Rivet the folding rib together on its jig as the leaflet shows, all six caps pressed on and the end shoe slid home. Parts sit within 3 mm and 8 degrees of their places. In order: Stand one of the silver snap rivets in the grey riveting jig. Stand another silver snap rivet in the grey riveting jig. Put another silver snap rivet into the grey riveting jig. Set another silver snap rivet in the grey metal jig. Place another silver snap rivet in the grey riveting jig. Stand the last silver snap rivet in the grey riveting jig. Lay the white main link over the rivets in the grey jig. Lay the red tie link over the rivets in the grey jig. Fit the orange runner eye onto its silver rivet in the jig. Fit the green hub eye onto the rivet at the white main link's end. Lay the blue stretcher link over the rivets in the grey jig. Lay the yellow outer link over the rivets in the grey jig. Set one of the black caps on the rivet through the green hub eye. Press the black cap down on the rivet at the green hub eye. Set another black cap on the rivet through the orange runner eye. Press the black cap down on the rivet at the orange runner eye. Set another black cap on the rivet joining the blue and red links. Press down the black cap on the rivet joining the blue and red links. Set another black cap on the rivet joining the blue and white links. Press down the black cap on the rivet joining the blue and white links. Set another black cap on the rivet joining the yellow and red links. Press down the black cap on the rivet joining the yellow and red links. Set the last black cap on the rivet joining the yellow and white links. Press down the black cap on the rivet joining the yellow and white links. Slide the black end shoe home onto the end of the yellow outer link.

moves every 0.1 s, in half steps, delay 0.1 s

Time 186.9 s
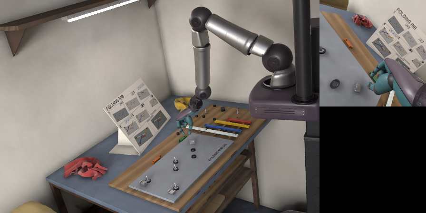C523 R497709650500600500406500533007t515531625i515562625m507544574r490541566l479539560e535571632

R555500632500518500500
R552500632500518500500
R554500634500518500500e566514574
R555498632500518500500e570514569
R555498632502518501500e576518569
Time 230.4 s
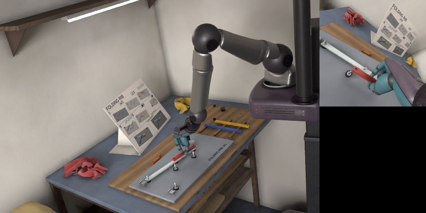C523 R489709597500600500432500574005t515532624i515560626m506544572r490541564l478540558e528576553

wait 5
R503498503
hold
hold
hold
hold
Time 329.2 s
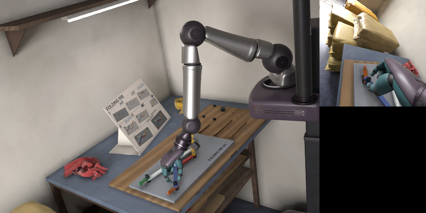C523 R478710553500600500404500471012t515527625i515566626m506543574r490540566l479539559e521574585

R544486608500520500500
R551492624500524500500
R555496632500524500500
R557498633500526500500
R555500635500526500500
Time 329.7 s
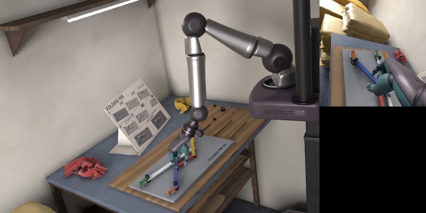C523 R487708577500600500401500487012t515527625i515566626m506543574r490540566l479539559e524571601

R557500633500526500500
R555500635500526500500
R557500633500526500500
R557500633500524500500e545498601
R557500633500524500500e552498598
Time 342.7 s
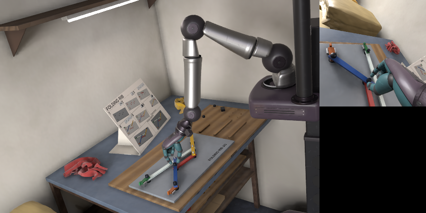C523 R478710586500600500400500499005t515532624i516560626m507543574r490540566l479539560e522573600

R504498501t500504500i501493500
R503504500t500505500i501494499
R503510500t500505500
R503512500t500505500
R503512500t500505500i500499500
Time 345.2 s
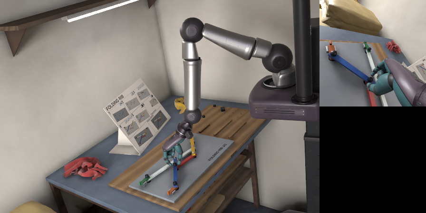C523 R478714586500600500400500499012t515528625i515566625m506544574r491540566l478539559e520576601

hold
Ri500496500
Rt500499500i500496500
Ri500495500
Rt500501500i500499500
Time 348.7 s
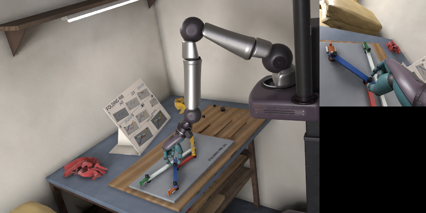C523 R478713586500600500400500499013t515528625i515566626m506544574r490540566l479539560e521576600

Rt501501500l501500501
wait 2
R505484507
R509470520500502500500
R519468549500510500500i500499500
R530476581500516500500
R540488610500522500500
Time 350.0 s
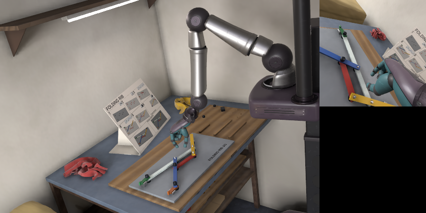C523 R489708619500600500402500522012t515528625i515566626m506544574r490540566l479539560e530570621

R550500636500528500500e550502587
R550500636500526500500
R550500636500526500500
R550498636500528500500
R548498634500528500500
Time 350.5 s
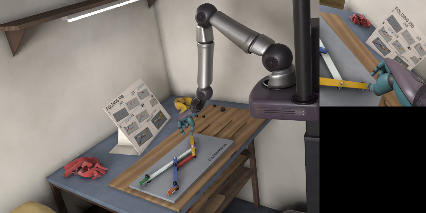C523 R499708647500600500408500540012t515528625i515566626m506544574r490540566l479539560e541570638

R548498634500528500500
R548500634500528500500
R548500634502528501500
R548498634502528501500
R548498634502528501500
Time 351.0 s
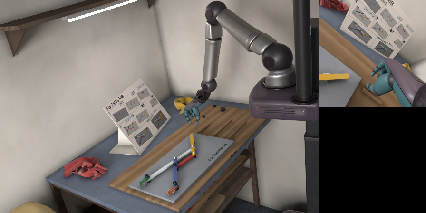C523 R508709675500600500418500558012t515528625i515566626m506544574r490540566l479539560e553572650

R548498634500528500500
R548500631500528500500
R548504629500526500500
R544508621500526500500
R538516605501522498500
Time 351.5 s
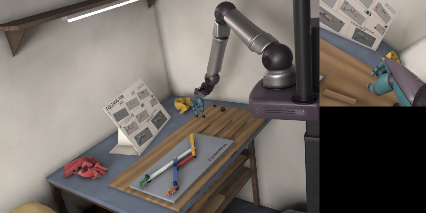C523 R518709702500600499431500573012t515528625i515566626m506544574r490540566l479539560e564577660

R529520585503518500500
R520526555503512500500
R513528531
R507520513
R505512504500502500500
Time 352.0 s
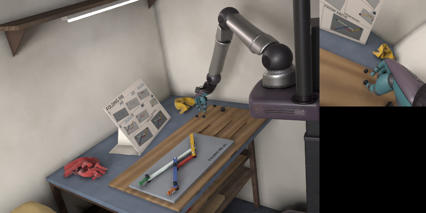C523 R522715715500600500438500578012t515528625i515566626m506544574r490540566l479539560e566584664

hold
hold
R500498497
hold
hold
hold
R500498497
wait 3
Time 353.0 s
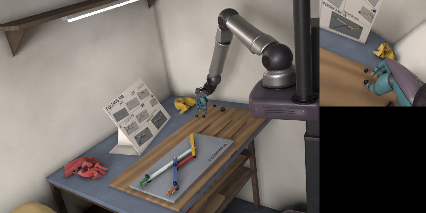C523 R522715714500600500438500579012t515528625i515566626m506544574r490540566l479539560e566584664

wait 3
R503508497
R503520497
R503530497
R503532497
R501526498
R501518498
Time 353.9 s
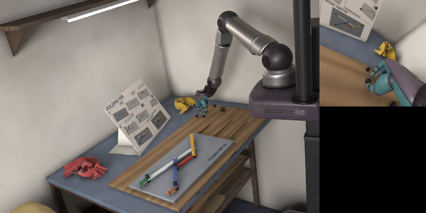C523 R522720714500600500438500579012t515528625i515566626m506544574r490540566l479539560e565589665

R501510498
hold
hold
Rt500507500i500494500
hold
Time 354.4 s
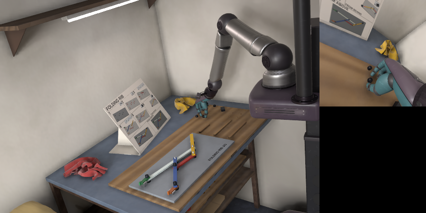C523 R522722714500600500438500579012t515528625i515565626m506544574r490540566l479539560e565590666

R501500498t500507500i501494500
Rt500503499
Rt500505498i501495498m500500499r500500499l500500499
Rm500500497r500501498l500500498
Rr500500497l500500497
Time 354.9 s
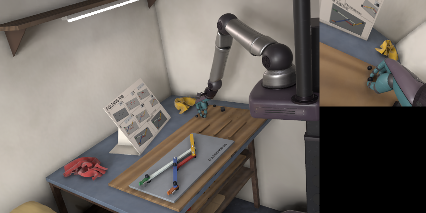C523 R522722714500600500438500579004t515533625i516560626m506544574r490540565l479539559e565590666

Ri500496499m500500497r500500497
hold
hold
R499478494
R496458489500498500500
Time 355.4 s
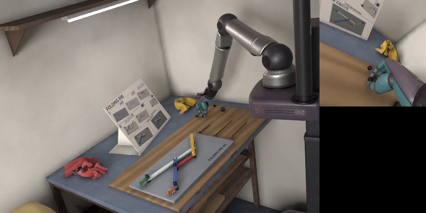C523 R522722714500600500438500579004t515533625i515561626m506544570r490540562l479539557e565590666

R488436467500492500500
R478430441500488500500
R468436410500482500500
R458450386500478500500
R453466374500474500500
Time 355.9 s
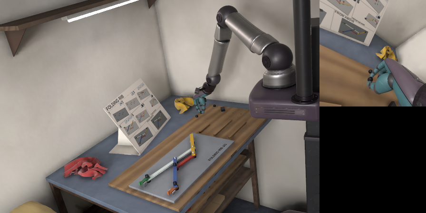C523 R518710704500600500433500574004t515533625i515561626m506544570r490540562l479539557e562577659

R450478367500474500500
R450488367500472500500
R449494366500472500500
R450498367500472500500
R452498366500474500500
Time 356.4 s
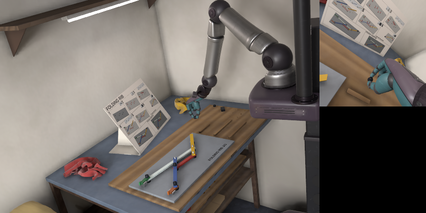C523 R507707677500600500420500560004t515533625i515560626m506544570r490540562l479539557e552570648

R452500366500474500500
R452500366500474500500
R449500366499472502500
R449498366499472502500
R450498367499472502500
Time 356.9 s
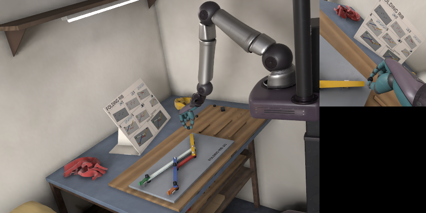C523 R497707649500600500410500543004t515533625i515560626m506544570r490540562l479539557e540569635

R450498367500472500500t502505499m500500499r500501499l500501499
R452500366498474499500
R452500366500474500500
R452502371500474500500
R456504379500476500500
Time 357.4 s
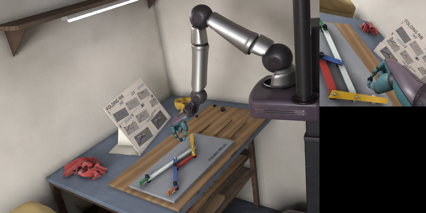C523 R486707622500600500403500525004t516534625i515560626m506544569r490541561l478540556e530569618

R462508395500478500500t499504499
R469510411500482500500
R479514437499486502500
R487516459
R495512481
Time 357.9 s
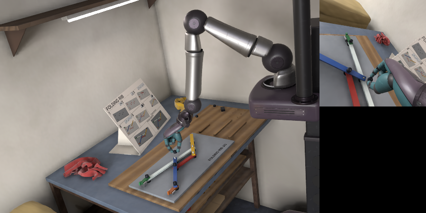C523 R479709602500600500401500511004t515534625i515560626m506544569r490541561l478540556e524572608

R498506493
hold
hold
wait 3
R505500504
hold
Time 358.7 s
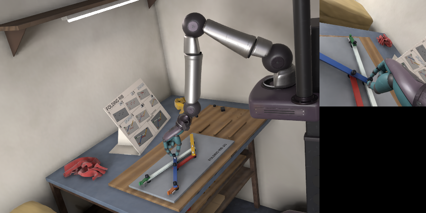C523 R478710600500600500401500510004t515534625i515560626m506544569r490541561l478540556e523573608

hold
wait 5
R502500501
R501504498
R501508498
R503510500
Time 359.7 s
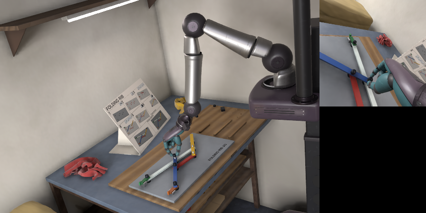C523 R478711601500600500401500510004t515534625i515560626m506544569r490541561l478540556e523574608

R502508501
R502506501t500503499i500497499
R502504501t500501500i500499500
Rt500499500i500501500
Rt500497500i500503500
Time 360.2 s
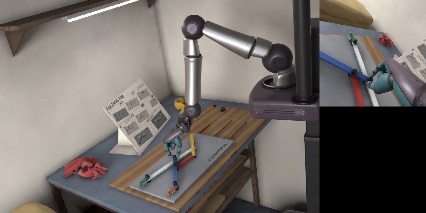C523 R478713601500600500401500510005t515533625i515561626m506544569r490541561l478540556e522575608

Rt500495500i499505500
Rt500495500i499505500m500500502r500500502l500500501
Rt500497500i500503500l500500502
Rm500500502r500500502
Rm500500502r500500502
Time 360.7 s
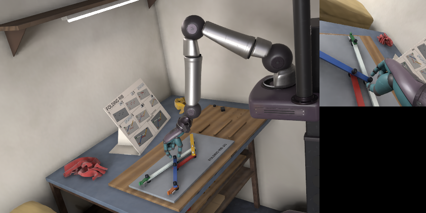C523 R478713601500600500401500510013t515527625i515566626m506544572r490541564l478540558e522575608

Rr500500502l500500501
Rm500500502r500500502
hold
Rm500499501l501499501
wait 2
R503490500501500498500
R503484500t500506500i500494500
R502480501
R502482501t500506500i500494500
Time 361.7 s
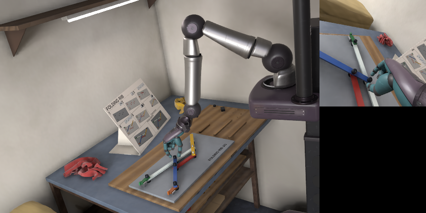C523 R478712601500600500401500510008t515530625i515563626m506543574r490541566l479539559e523573607

Rt500506500i501494500
Rt500506500i501494500
R503500500t500506500i501493500
R502506501t500506499i501494499
R502510501i500495499
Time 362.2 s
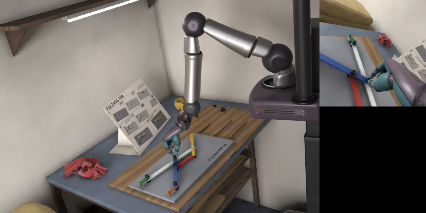C523 R478710601500600500401500510000t515539625i516554626m506543574r490541566l479539559e524573607

R503512503t500504499i500496499m500500498r500500499l500500499
R504514501r500500498
R504516501t500504499m500500498l500500498
R506518499i500496499m500500498r500500498
R506520499i501496499
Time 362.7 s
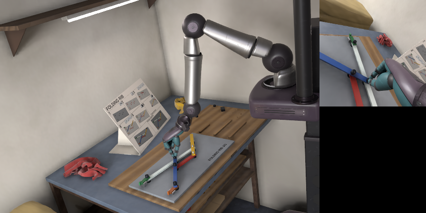C523 R478711601500600500401500510000t515540625i516552626m506543572r490541564l479539558e523574607

hold
hold
R506510502
R504502501i500497499
R504496501t501500500i500501500m500500501
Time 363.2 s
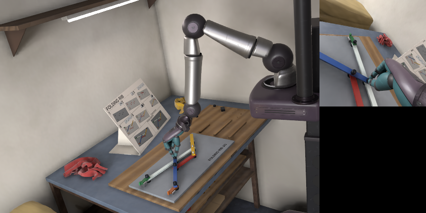C523 R478711601500600500401500510000t515540625i517552626m506543571r490541563l479539557e523574607

R504492501t500493500i498510501m500500502r500500502l500500502
R504492501t500489500i498517501m500500503
Rt500490499i498515499m500500503r500500502
R503504500l500500501
R502516501t500497500i500503499r500500501
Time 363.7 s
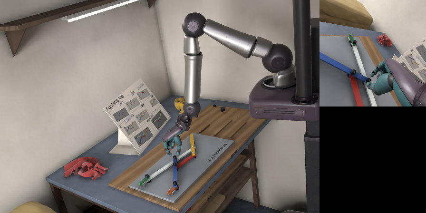C523 R478711601500600500401500510010t515529624i515565625m506543574r490541565l478539559e523573607

R502520501i500501500
R502516501
R502508501i500499500
hold
hold
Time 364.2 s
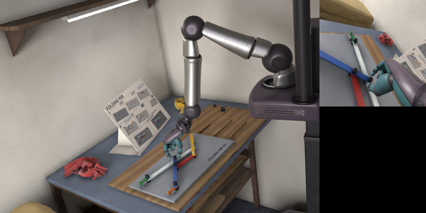C523 R478714601500600500401500510012t515527625i515566625m506543575r490541566l478539559e522576607

Rt500506500i500496500
hold
Rt500506500i500496500
Ri500496500
Rt500500499i500496500
Rt500503499i500499500
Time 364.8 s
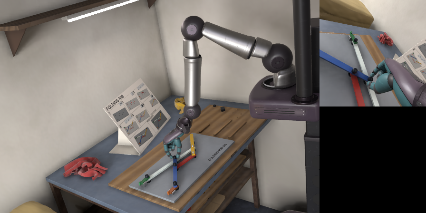C523 R478714601500600500401500510005t515533625i515561626m506543575r490541566l478539559e522576607

Rt500505499i500499499m500500498r500500499l501500499
Ri500499499r500500498l501500498
Ri500498499m500500497
Rr500500498
Rl500500499
hold
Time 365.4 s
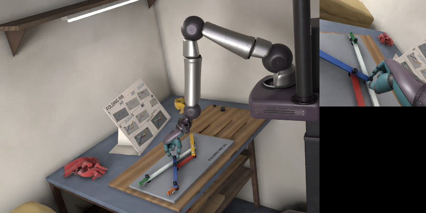C523 R478714601500600500401500510004t515533625i515561625m507543571r490540563l479539557e522576607

hold
R503496500
R503494500
hold
hold
R502496501
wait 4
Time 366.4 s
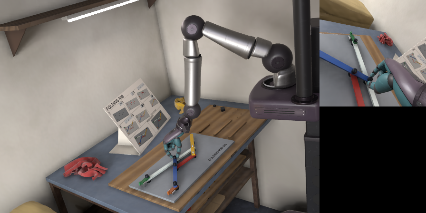C523 R478713601500600500401500510004t515534625i515561625m507543571r490540563l479539557e522575607

hold
R502500501
R502504501t500502499
Rt500501500i500499500
Rt500499500i500501500
Rt500497500i500504500
Rt500496500i500505500
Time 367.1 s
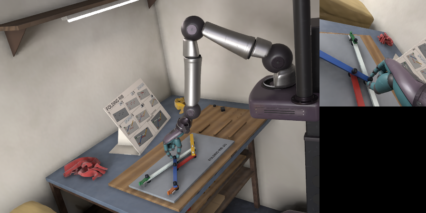C523 R478714601500600500401500510006t515532625i516562625m507543571r490540563l479539557e522576607

Ri499503500
Rt500497500m500500501r500500501l500500501
Rm500500502r500500502l500500502
hold
Rm500500502r500500502
Rl500500501
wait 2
R505482504
